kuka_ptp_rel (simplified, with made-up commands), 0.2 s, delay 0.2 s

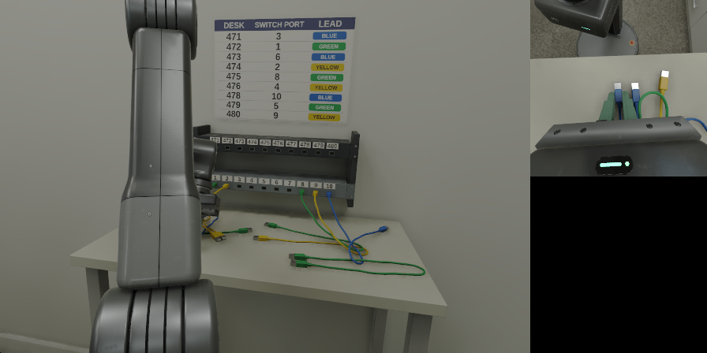R joints -44 39 83 9 84 -162, 374 262 816, -43 -19 -88, -39 92 -1, 12. Torso joints 312. Base. Camera -145 -244 1144, 84 50 -22, 51 -86 3

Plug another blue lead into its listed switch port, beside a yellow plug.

PTP_REL {A1 0.80, A2 -4.92, A3 1.60, A4 1.67, A5 -0.49, A6 6.00}
GRIP(0.4)
